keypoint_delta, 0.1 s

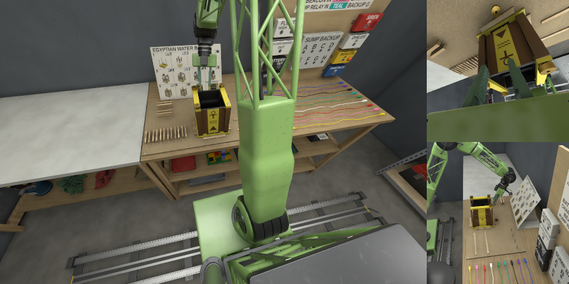R -44 416 662, -2 89 -45, 100 0 -5, 39. Camera 599, 0 81 59, 100 0 0

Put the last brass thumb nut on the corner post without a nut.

R502542520522488470521487490
